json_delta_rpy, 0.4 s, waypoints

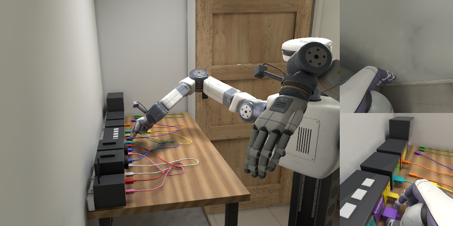R 428 -659 41, 48 -30 -82, -53 -85 0, 8, tips 16 30 124, 15 61 126, 6 45 62, -10 43 55, -22 42 51. L 602 170 277, 0 0 -100, -100 0 0, 96, tips 15 12 123, 21 -106 124, 4 -106 125, -13 -107 122, -28 -104 102. Base. Camera 1104 463 551, -61 -74 -29, -77 64 -2

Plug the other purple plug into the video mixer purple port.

{"right": {"position": {"x": 1.8, "y": -2.3, "z": -0.6}, "grip": 0.00, "thumb": {"thumb_x": 1.1, "thumb_y": 12.9, "thumb_z": -3.8}, "index": {"index_x": 2.1, "index_y": -13.7, "index_z": -5.1}, "middle": {"middle_x": -0.1, "middle_y": 0.0, "middle_z": 0.4}, "ring": {"ring_x": -0.1, "ring_y": 0.1, "ring_z": -0.4}, "little": {"little_x": 0.5, "little_y": -0.3, "little_z": 0.4}}, "left": {"position": {"x": 0.1, "y": 0.3, "z": 0.1}}}
